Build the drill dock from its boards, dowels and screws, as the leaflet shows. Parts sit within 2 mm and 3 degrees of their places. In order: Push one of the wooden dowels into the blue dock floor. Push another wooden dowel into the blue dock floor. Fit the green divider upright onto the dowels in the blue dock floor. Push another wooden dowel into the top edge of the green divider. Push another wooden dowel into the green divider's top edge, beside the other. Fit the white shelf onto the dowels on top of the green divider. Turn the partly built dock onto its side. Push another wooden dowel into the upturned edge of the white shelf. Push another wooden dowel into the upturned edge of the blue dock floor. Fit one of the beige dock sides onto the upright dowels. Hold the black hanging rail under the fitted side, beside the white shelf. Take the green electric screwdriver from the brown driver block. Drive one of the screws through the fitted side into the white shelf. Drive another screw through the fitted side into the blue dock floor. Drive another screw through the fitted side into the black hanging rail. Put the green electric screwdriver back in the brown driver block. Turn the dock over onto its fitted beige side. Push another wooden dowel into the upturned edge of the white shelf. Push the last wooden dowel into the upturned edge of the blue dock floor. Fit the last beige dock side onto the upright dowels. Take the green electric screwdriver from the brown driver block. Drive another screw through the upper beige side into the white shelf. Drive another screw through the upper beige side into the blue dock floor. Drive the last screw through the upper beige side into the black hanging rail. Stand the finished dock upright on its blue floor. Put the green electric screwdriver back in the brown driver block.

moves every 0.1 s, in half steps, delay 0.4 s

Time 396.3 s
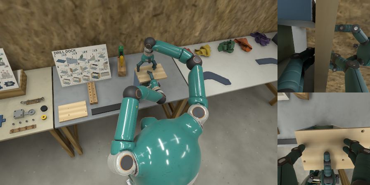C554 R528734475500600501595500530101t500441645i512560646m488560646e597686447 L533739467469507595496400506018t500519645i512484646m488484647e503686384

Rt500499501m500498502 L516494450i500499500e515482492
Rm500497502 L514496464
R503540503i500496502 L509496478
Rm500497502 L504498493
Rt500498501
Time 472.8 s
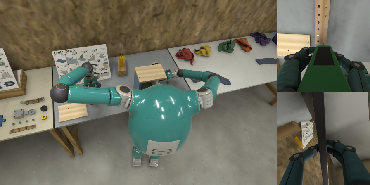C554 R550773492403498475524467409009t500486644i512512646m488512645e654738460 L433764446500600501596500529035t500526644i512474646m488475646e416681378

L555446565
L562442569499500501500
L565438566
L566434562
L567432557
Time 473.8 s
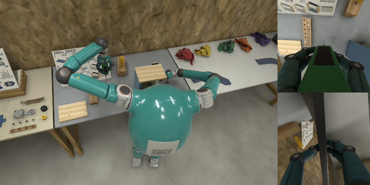C554 R550773492403498475524467409009t500486644i512512646m488512645e654738460 L457733472500600501596500529035t500526644i512474646m488475646e414683408

L580430534
L582432531
L586436526e567462563
L591440525e574450550
L595444520e579442538
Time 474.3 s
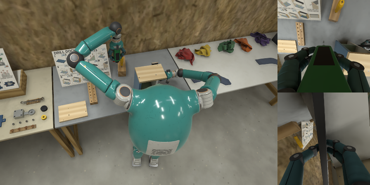C554 R550773492403498475524467409009t500486644i512512646m488512645e654738460 L478713483500600500596500529035t500526644i512474646m488475646e424677432

L597448517501500501500e584440529
L600454514
L602460508e588458525
L607470507e592460518
L608476505e593468516
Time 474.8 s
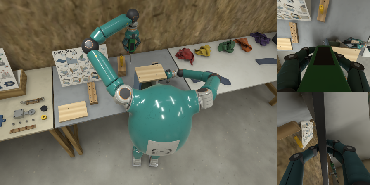C554 R550773492403498475524467409009t500486644i512512646m488512645e654738460 L503697490500600500596500529035t500526644i512474646m488475646e443665448

L609486501e593482519
L606500501e590492519
L591504498
L566514498
Rt500538474i500464476 L540518498
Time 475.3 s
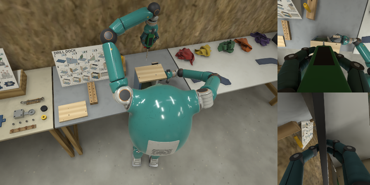C554 R550773492403498475524467409009t500486644i512512646m488512645e654738460 L532688492500600500596500529035t500526644i512474646m488475646e469653454

L520524499
L506518500
hold
hold
hold
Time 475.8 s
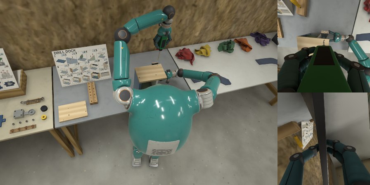C554 R550773492403498475524467409009t500486644i512512646m488512645e654738460 L551692491500600501596500529035t500526644i512474646m488475646e487653458

hold
L500502500
L500506500
L500510497
L500512497
L500512500
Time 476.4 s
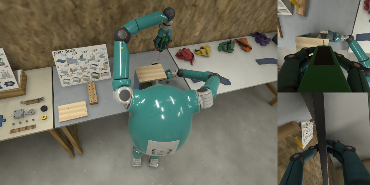C554 R550773492403498475524467409009t500486644i512511646m488512645e654738460 L552694491500600501596500529035t500526644i512474646m488475646e487654459

L500512500
L500512500
L499510499
L499508499
L500504500
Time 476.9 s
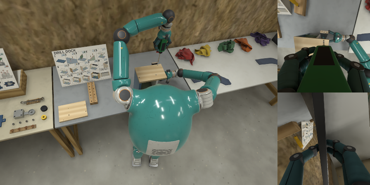C554 R550773492403498475524467409009t500486644i512511646m488512645e654738460 L552697491500600501596500529035t500526644i512474646m488475646e486655459

hold
hold
hold
R503500494
R504500487
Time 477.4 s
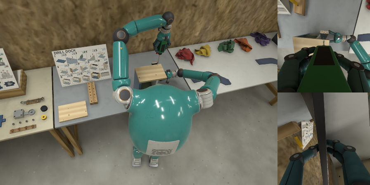C554 R550773492403498475524467409009t500486644i512511646m488512645e654738460 L552700491500600501596500529035t500526644i512474646m488475646e485656460

R506500481
R509502478503500500500
R509502475
R507500474500500500500
R507498474
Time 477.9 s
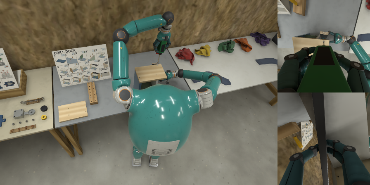C554 R551773490403498475524467409009t500486644i512511646m488512645e655738459 L552700491500600501596500529035t500526644i512474646m488475646e485656460

R506500478501500501500
R504500487506500503500
R501500496509500502500
R500500503511500502500
R498500509511500502500
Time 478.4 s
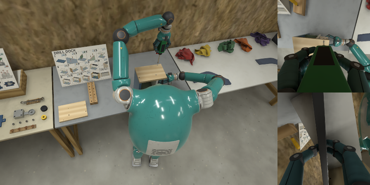C554 R553773484403498476523468408009t500486644i512511646m488512645e660738456 L552700491500600501596500529035t500526644i512474646m488475646e485656460

R496500510510500504500
R496500510511500502500
R495500512513500504500
R496500513513500504500
R496500513511500502500
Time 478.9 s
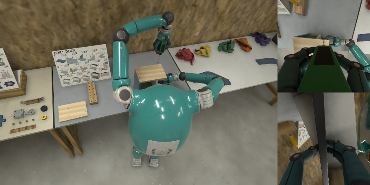C554 R553773484403498476524477406009t500486644i512511646m488512645e660739455 L552700491500600501596500529035t500526644i512474646m488475646e485656460

R496500513511500502500
R496500513511500502500
R498500511511500502500
R498500514513500504500
R497500516513502504500
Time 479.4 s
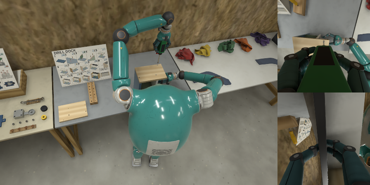C554 R552773487403498475525488404009t500486644i512512646m488512645e658740456 L552700491500600501596500529035t500526644i512474646m488475646e485656460

R496500513510502504500
R499502510
R500500503
R500500500500500500500
hold
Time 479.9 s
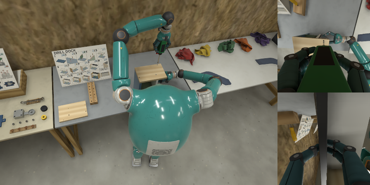C554 R551773490403498475525498403009t500486644i512512646m488512645e656741457 L552700491500600501596500529035t500526644i512474646m488475646e485656460

hold
hold
hold
R501502501503500500500
R501502501504498501500
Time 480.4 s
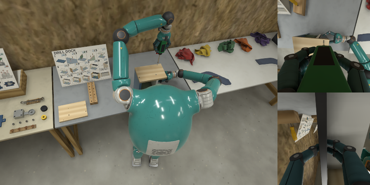C554 R551773491403498475525499403009t500486644i512512646m488512645e655742457 L552700491500600501596500529035t500526644i512474646m488475646e485656460

R501502501504498501500
R501502501504498501500
hold
R500502503504500501500
hold
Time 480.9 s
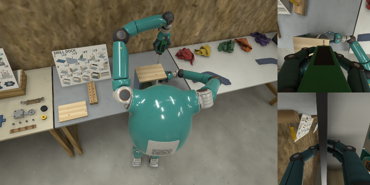C554 R551773491403497474526500403009t500486644i512512646m488512645e655742457 L552700491500600501596500529035t500526644i512474646m488475646e485656460

hold
R501502501
hold
hold
Rt500538475i500462475
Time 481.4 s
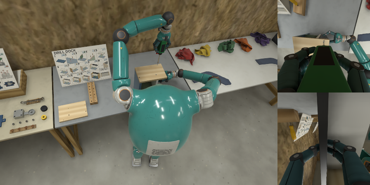C554 R551773491404497474526502404009t500486644i512512646m488512645e655742457 L552700491500600501596500529035t500526644i512474646m488475646e485656460

R503502503504500501500
R504502504
R504502504506500503500
hold
R503502503
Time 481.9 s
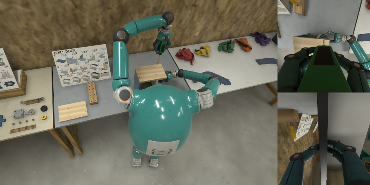C554 R551773491404497474526502404009t500486644i512512646m488511645e655742457 L552700491500600501596500529035t500526644i512474646m488475646e485656460

R503502503503500500500
hold
hold
R503502503501498501500
R504502501
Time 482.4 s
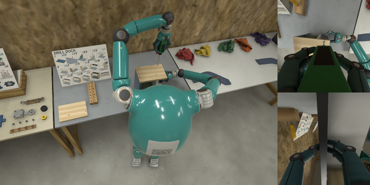C554 R552773491404497474526505404009t500486644i512512646m488512645e655743457 L552700491500600501596500529035t500526644i512474646m488475646e485656460

R506502500501498501500
R507502498500498500500
R506502500500496500500
hold
R504502498
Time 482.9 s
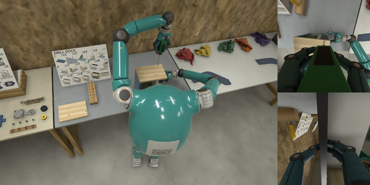C554 R552773491404497473527505404009t500486644i512512646m488511645e654743457 L552700491500600501596500529035t500526644i512474646m488475646e485656460

hold
hold
R503502500
hold
L500500500500502500500
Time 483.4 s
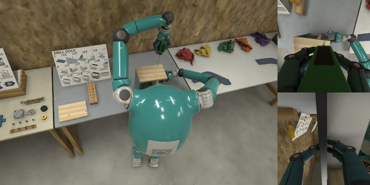C554 R553773491404497471529505404009t500486644i512512646m488512645e654742458 L552700491500600500596500529035t500526644i512474646m488475646e485656460

hold
hold
L504502498
hold
L507502498
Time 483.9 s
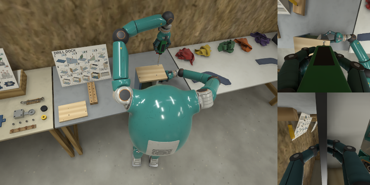C554 R553773491404497471529505404009t500486644i512512646m488512645e654742458 L552699491501600501596499528035t500526644i512474646m488475646e485656460

L508500497
hold
L504496498
hold
hold
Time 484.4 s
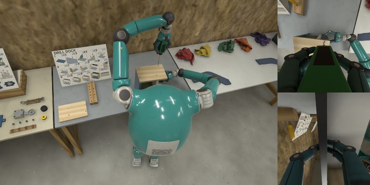C554 R553773491404497471529505404009t500486644i512512646m488512645e654742458 L553700491500600500596500528035t500526644i512474646m488475646e486656460

hold
hold
R501502499500502500500
R503502497
R504502496500502500500
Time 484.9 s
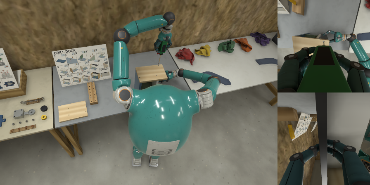C554 R553773491404497471529505404009t500486644i512512646m488512645e654742458 L553700491500600501596500528035t500526644i512474646m488475646e486656460

R503502497500504500500e504496496
R501502496e504496496
R501502496500502500500e504498496 L501498499
R501502493499502501500
R501502496497504500500
R501502496
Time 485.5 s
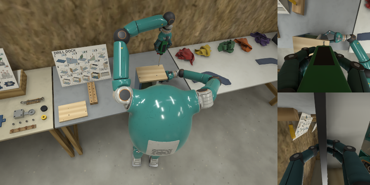C554 R553773491404497473527504404009t500486644i512512646m488512645e655742457 L553700491500600500596500528035t500526644i512474646m488475646e486656460

hold
hold
hold
hold
hold
